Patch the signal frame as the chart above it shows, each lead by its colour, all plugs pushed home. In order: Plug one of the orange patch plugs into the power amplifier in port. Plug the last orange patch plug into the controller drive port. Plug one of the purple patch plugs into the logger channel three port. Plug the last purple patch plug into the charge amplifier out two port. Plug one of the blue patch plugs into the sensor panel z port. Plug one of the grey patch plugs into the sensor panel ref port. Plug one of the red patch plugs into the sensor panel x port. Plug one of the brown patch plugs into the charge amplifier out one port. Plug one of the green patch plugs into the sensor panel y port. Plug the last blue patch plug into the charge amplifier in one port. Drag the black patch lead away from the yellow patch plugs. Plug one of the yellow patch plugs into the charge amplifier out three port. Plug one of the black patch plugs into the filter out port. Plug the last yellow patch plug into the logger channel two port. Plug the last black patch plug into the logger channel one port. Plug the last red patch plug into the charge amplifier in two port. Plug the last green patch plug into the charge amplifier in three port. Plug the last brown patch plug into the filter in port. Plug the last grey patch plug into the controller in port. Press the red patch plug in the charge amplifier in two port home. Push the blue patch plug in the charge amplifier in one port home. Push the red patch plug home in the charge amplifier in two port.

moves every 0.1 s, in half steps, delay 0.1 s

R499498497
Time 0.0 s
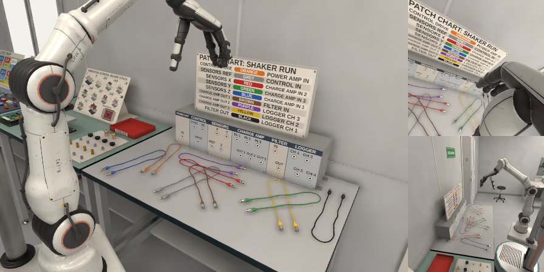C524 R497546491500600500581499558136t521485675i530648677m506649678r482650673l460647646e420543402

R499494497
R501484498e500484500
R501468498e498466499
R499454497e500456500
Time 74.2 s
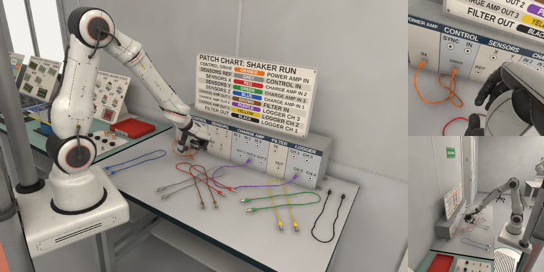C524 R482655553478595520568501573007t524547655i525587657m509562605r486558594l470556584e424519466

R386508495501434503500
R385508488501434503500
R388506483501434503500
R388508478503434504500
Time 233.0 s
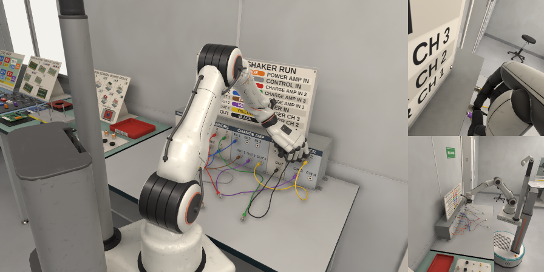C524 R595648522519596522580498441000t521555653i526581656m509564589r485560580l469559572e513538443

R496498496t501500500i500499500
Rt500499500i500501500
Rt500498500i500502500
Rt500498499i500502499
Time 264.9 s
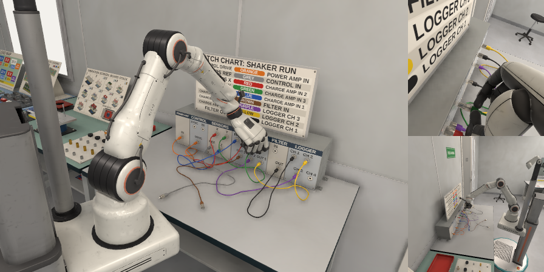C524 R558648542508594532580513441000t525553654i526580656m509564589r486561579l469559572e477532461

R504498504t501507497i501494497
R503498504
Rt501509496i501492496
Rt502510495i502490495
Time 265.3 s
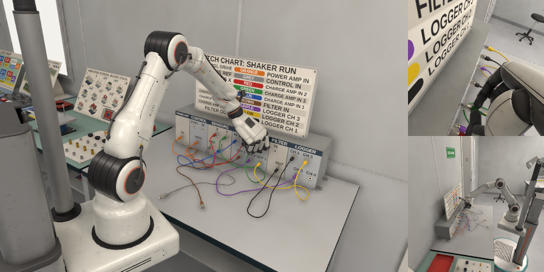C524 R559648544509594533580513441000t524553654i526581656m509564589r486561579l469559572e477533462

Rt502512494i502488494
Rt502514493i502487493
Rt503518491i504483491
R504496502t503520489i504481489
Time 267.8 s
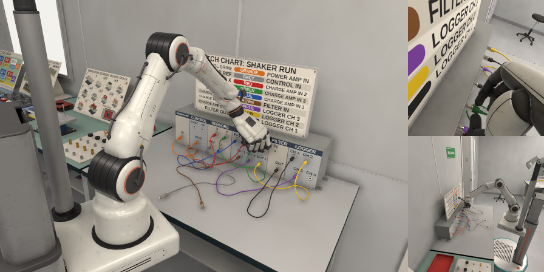C524 R560648546509594533580513441009t523545654i525588657m509563596r486558585l469557577e478534463

Rt500501500m500500503r500498505l501499506
R500496496t500502500m500500503
R498496495m500500503r500500503
R494494490t500501500m500500503r500501502l501500501
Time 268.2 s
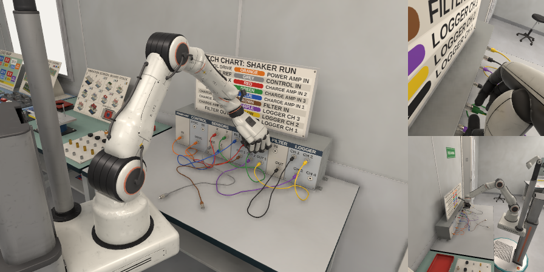C524 R560648545509594533580513441008t524546655i525587657m509562602r486556591l469556583e478534463

R490488484m500500503r500501502
R486472478r500501502
R483462471500496500500
R487468471496480498500
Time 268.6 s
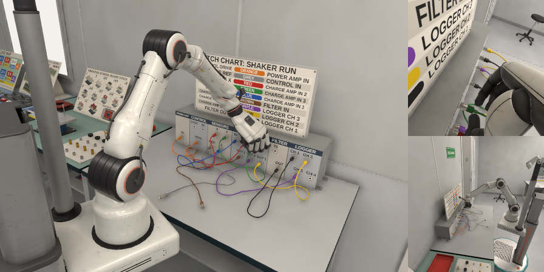C524 R558645543509594533580513441007t524546655i525587657m509562605r486557593l470556584e476531460

R496482471494460495500
R501490471493446492500
R497488470492438489500
R495486471494434486500
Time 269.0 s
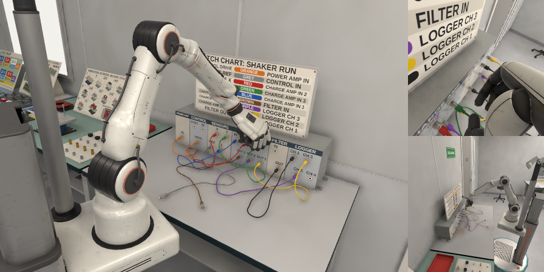C524 R556641537504595531593508464007t524546655i525587657m509562605r486557594l470556584e472525450

R493488474493432483500
R490492479494434481500
R489494486495434482500
R486496488495436482500
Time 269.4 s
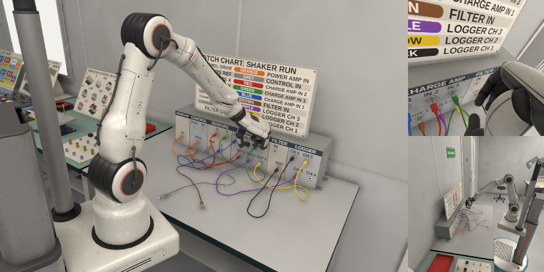C524 R555639532501597526599495515007t524546655i525587657m509562605r486557594l470556584e468521439

R484496492496436480500
R480498495496434480500
R478498496497434483500
R474502494496434485500
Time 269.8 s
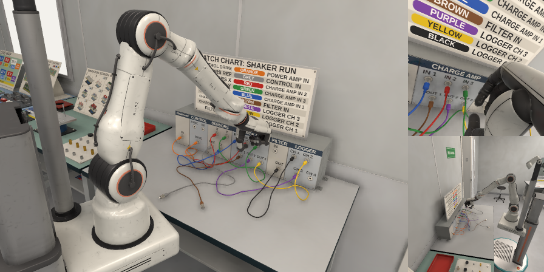C524 R550638530504597523574482565007t524546655i525587657m509562605r486557594l470556584e468519434

R470502494496434485500
R467502490497432487500
R462502486496432489500
R461504480495432488500
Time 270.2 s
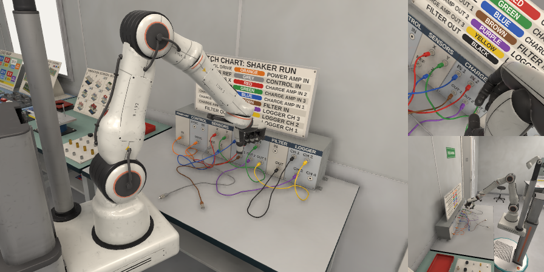C524 R543639528505598522529478593007t524546655i525587657m509562605r486557594l470556584e471520433

R458506477494432490500
R458508472490434493500
R456512467487434494500
R452518461487432496500
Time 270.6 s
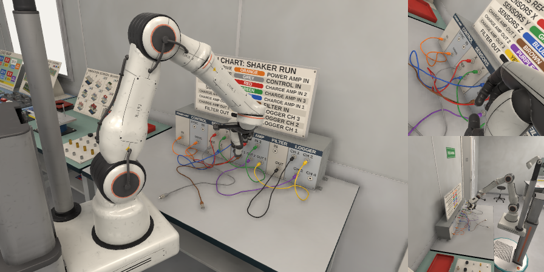C524 R534640522504598518478483596007t524546655i525587657m509562605r486557594l470556584e475521434

R452524456485432499500
R453530450482432500500
R454534448479434501500
R455534447479432503500
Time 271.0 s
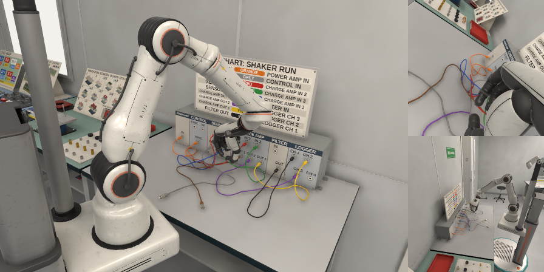C524 R523646512500600508433494574007t524546655i525587657m509562605r486557594l470556584e480524438

R458536446478432505500
R460540445475434505500
R462544446475434505500
R467546450474436507500
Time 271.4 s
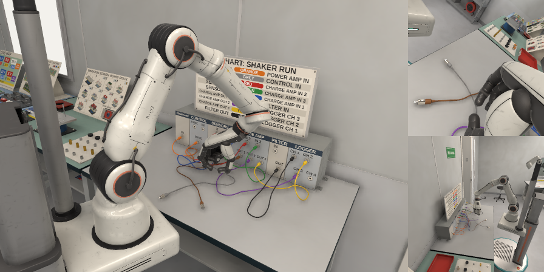C524 R515653500498600494407501538007t524546655i525587657m509562605r486557594l470556584e484527444

R470550452473438509500
R475548461476444508500
R481542471480454508500
R488524483488472505500
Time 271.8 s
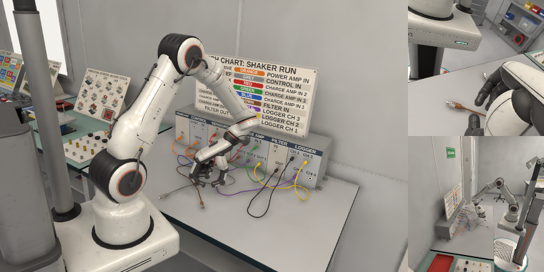C524 R509663489499597476400498493007t524546655i525587657m509562605r486557594l470556584e488534456

hold
R501498498
hold
hold
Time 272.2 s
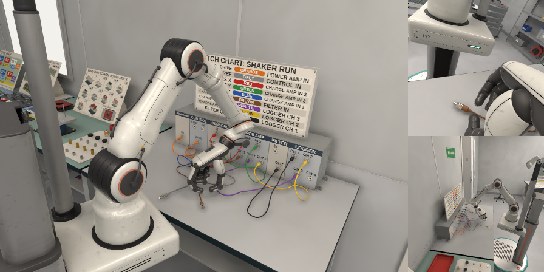C524 R508666487500596471402495480007t524546655i525587657m509562605r486557594l470556584e489537460

hold
R485516481500502500500
R473534464500506500500
R476538468
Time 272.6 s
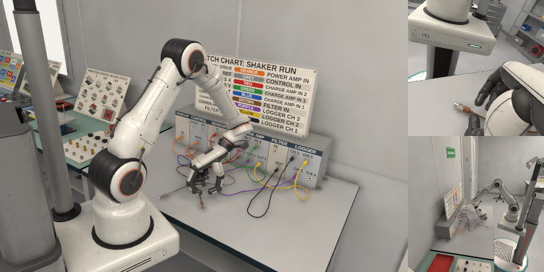C524 R506669484500596471402494482007t524546655i525587657m509562605r486557594l470556584e489537460

R488532483
R496526494
R499520497
R498512499
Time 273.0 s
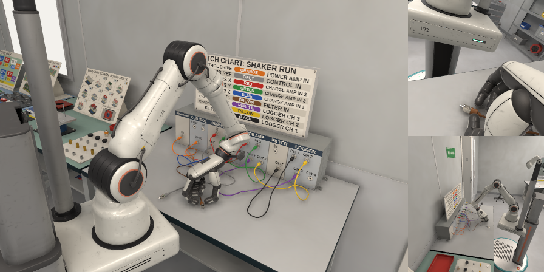C524 R503677481499596471402494483007t524546655i525587657m509562605r486557594l470556584e491539461

R498506499
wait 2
R499502497t499501500i500498499
R499500497t500506498i501493497m500500497r500500497l500500498
Rt500511496i502487494m500499495r500500496l500500496
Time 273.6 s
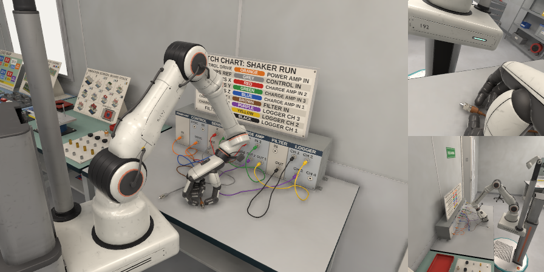C524 R504677481500596471402495483006t525547654i525587657m509562605r486557594l470556584e491539461

Rt501515493i503484492r500500496l501500496
Rt501511496i502489495m500500495r500500496l501501496
R499496497t501507498i501494498m500500495r500500496l501501496
R499492497t500503499i500497499r500501496
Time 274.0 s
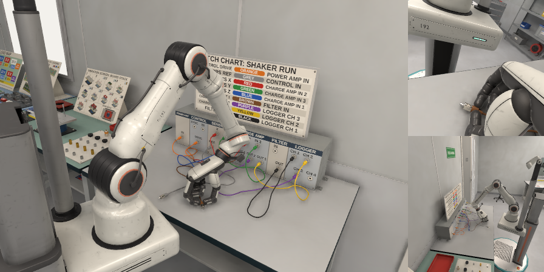C524 R503677481500596471402494483000t525552652i526580654m509561600r486557589l470556580e491540461

R499490497m500500496r500501496l500501497
R498486499t501505498i501494498m500500496r500501496l500501497
R500480500501504498500m500500496r499501496l500501497
R500476504498520495500t501506498m500501496r499501496l500501497
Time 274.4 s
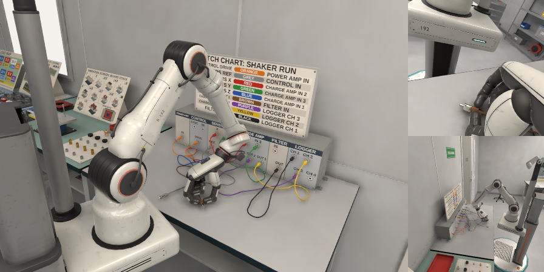C524 R503675481500596471402494483000t525552653i526580655m509561594r486558584l470558576e490539461

R502476510497540492500t501507498r499501497
R504474515496554489500t501508497i501493497m500502498r500502498l500501498
R505472518496562489500t501509496i501492496m500502498
R505468521498566490500t501511495i502490495r500502499
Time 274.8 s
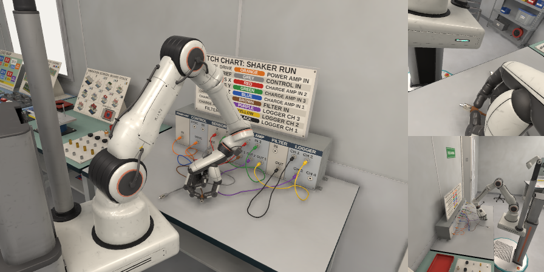C524 R504669484497595469401502516000t525552654i526580656m509563590r486560580l469559572e488533453

R507466521499568493500t501512494i502488494
R509466522497568496500t502514494i503487494
R513468524498568499500t502515493i503486493
R516466526500568500500i503486492
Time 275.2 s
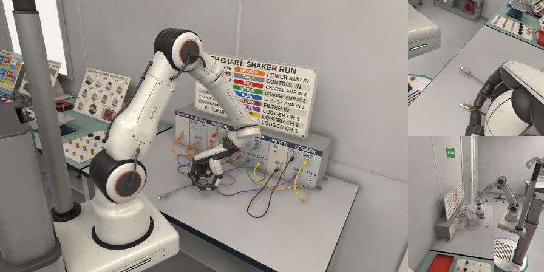C524 R505662490486594470422508562000t525553654i527580656m509564589r486561579l469559572e485528445

R519466525500568500500t502515492
R522468527502568501500
R525470530504566502500
R531470531504566502500
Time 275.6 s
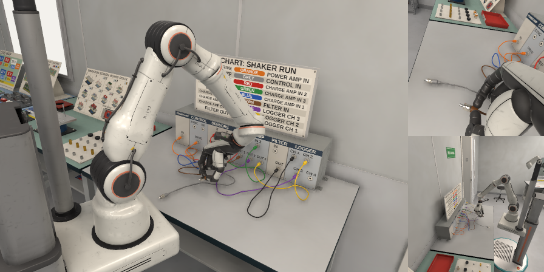C524 R508656496473594479458508590000t525553654i527580656m509564589r486561579l469559572e482525439

R534472530504566502500
R539470530506568501500
R542470532508568502500
R549468531508568502500
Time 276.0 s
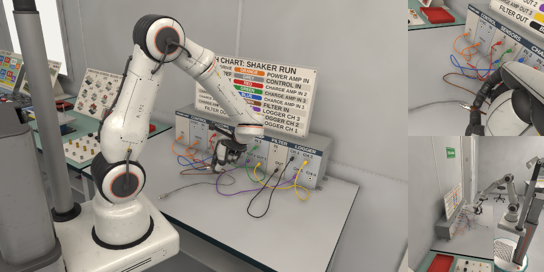C524 R515650504464593497507506600000t525553654i527580656m509564589r486561579l469559572e475521433

R555470529509568500500
R558470527508568497500
R560474523508566497500
R564480520505566498500
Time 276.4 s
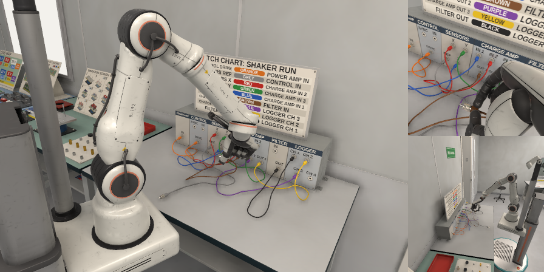C524 R529643514468592523561501579000t525553654i527580656m509564589r486561579l469559572e466518428

R564486519505566498500
R564490514504568497500
R563492509501568498500
R560492505501566498500
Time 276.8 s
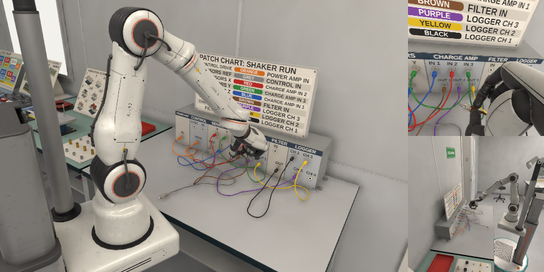C524 R543641518481591538589500545000t525553654i527580656m509564589r486561579l469559572e464518428

R555494502501566498500
R549498500498566499500
R546502498496566498500
R544512502496564500500
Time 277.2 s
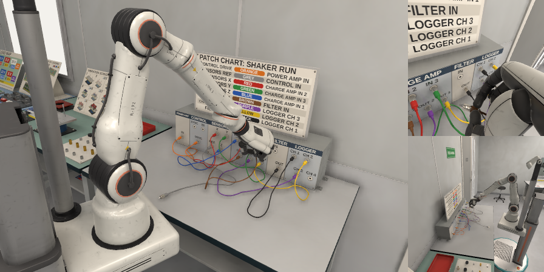C524 R558641518504590543599501489000t525553654i527580656m509564589r486561579l469559572e467519435

R538524508494560499500t503515492
R529532510490554497500
R519534512490544497500
R509522509492526498500
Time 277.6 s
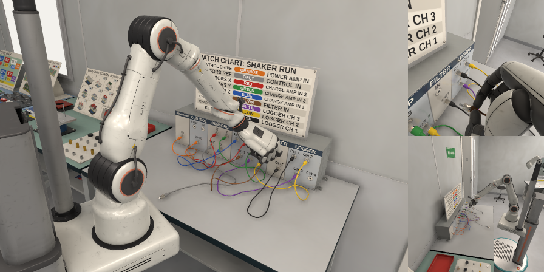C524 R567646519521592533585500448000t525553654i527580656m509564589r486561579l469559572e474525449

hold
hold
Rt503514493i501487493
Rt502510495i500491495m500500499r499501499l500501500
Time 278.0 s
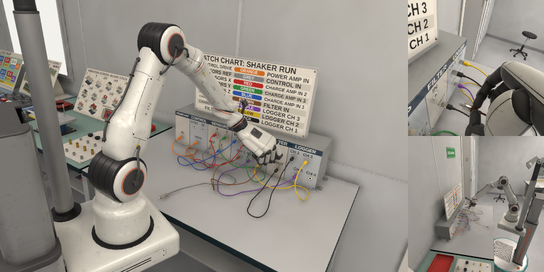C524 R568649520524593529581498441000t525553654i527580656m509564589r486561579l469559572e475527452

Rt502506497i500495497
hold
R499498497
R502498501m500500501
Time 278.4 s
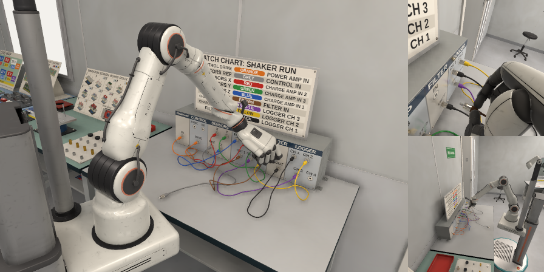C524 R568649520524593529581498441000t526553654i526580656m509564588r485561579l468560572e475527452

R513496515496500503500
R522496529493502505500
R526496537492502507500t501507497i501493497l501499500
R526496537493500505500t501509496i501492496
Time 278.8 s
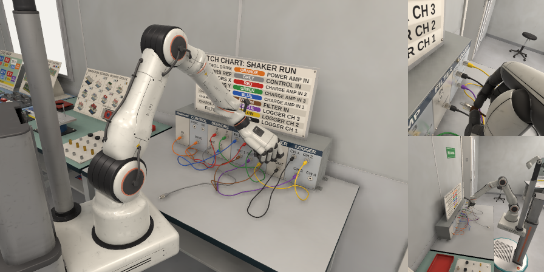C524 R571648524521594525581498441000t526553654i526580656m509564589r485561579l468560572e479531457

R519496529t501511495i502490495
R513498520t501512494i502489494
R510498512t502514493i503487493
R507496508t502512494i502488494
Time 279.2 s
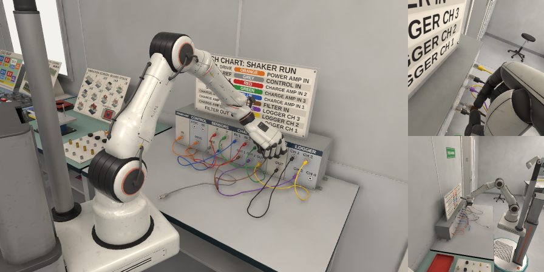C524 R575648530520595523581498441000t526553654i526580656m509564589r485561579l468559572e481534460

R504496504t501508496i501493496m500500499
R503496504t501507497i500493497
Rt502509496i502492496
Rt502511495i502490495m500500501
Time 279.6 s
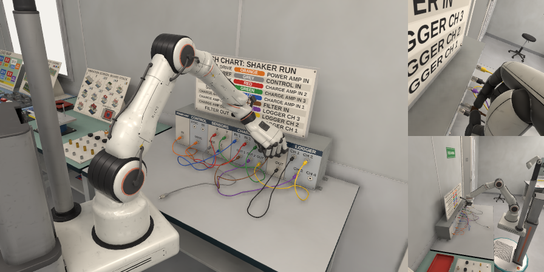C524 R576648531520595523581498441000t525553654i526580656m509564588r485561579l468559572e482535461

Rt502512494i502488494
R500498500t502514493i502487493
Rt503518491i503483491
R501498503t504520489i504482489
R504496504t504521489i504480489
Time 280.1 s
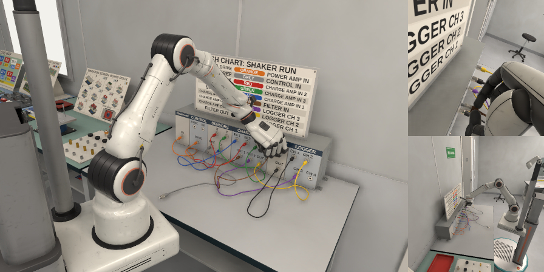C524 R576648532520595523581498441000t525553654i526580656m509564589r485561579l468559572e482535461

R505496507
R506494510
R507494512i504480488
R507494512
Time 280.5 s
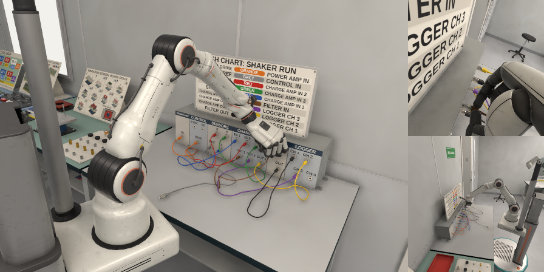C524 R577648532520595523580498441000t524554654i527580656m509564589r485561579l468559572e483535462

R506496514
R507496512
R506496510
R505496512
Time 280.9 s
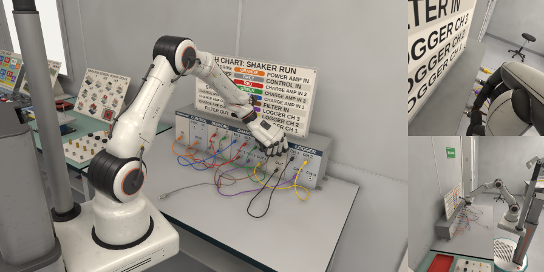C524 R578648533520595523580498440000t523554654i526580656m509564589r485561579l468559572e483536463

Rt504520489
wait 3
R499498502t504514493i503485492
R496498496t501504498i501495498
R496500496t500499500i500501500l500500501
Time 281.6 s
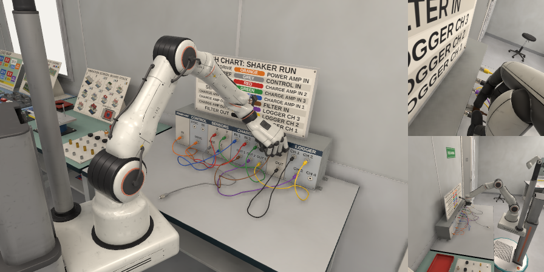C524 R578648533520595524581498441000t522554654i526580656m509564589r485561579l468559572e483536462

Rl500500501
Rt500498500i500502500l501500500
Rt500497500i500502500l501500500
R497498496t500494500i499505500m500499503r500499502l501499502
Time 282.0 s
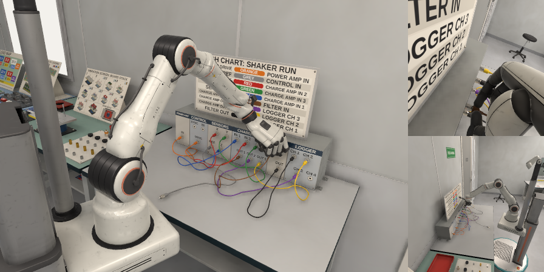C524 R577648533520595523581498441000t522552654i526583657m509564589r485561579l468559572e483535462

Rt501495501m500498509r500498506l501497504
Rm500497511r501495507l501497508
Rt502499501m500499510r500498508l501499505
Rm499500507l501500503
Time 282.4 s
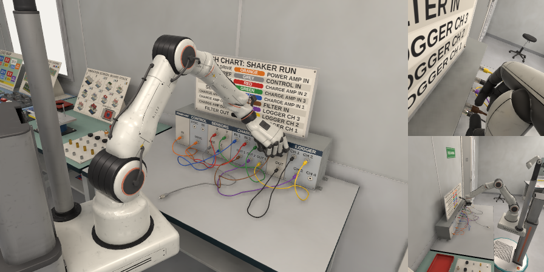C524 R577648533520595523581498441007t523547655i525588657m509561599r486557585l469556578e483535462

R498496495i500499500m500500503r500500506l501500502
R494494490m500500503r500499504l500500502
R490488484r500500503l500500502
R486474478r500500502l500500502
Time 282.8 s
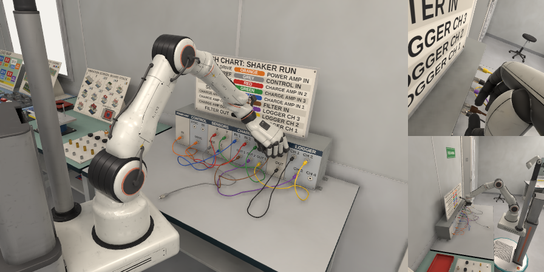C524 R576647532520595523581498441006t524547655i525587657m509561604r486557592l469556581e482534460

R482462473500498500500l501500502
R476470481500480500500l501500502
R467486490500460500500
R456494494498444499500l501499501
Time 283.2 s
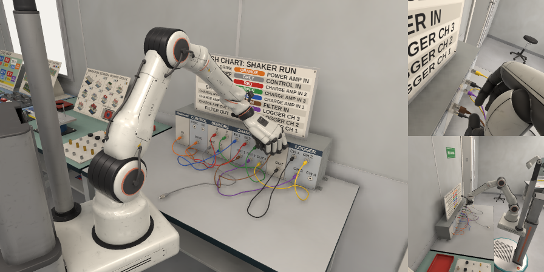C524 R573642528519595525584497446006t524547655i525587657m509561605r486557593l469556583e478529455

R445494493501436498500l501499501
R439496492501432498500
R433498491501432498500l500500501
R428498489499432497500
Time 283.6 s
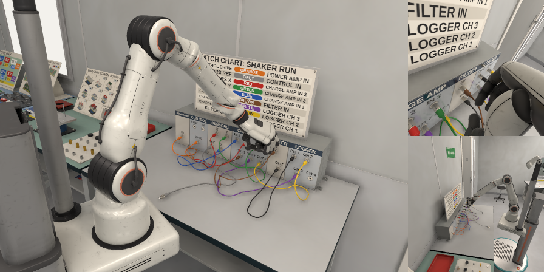C524 R559641528506595531600495496006t524547655i525587657m509561605r486557594l470555584e468520439

R423498489500432496500
R421498488500432496500
R419502484500430496500
R417504483500430496500
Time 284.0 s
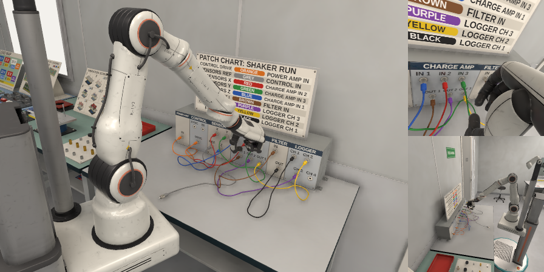C524 R541640526495595529588491546006t524547655i525587657m509561605r486557594l470556585e461517429

R416508481497432496500
R415512478496432496500
R416518476493430496500
R417524474493430496500
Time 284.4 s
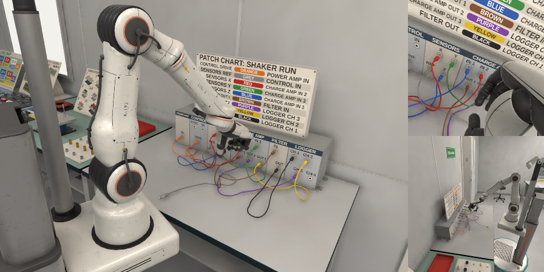C524 R522642521487597521554489584006t524547655i525587657m509561605r486557594l470556585e459517425

R416528472494432499500
R420532467493432501500
R420536463493430501500
R418538457494430504500
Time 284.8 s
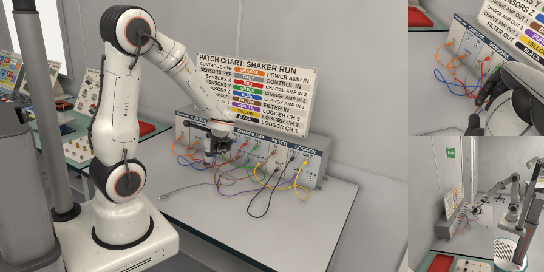C524 R506647515483598510512492599006t524547655i525587657m509561605r486557594l470556585e461517427

R418542453493430505500
R421550448492432507500
R422556441493434510500
R433556442492444512500
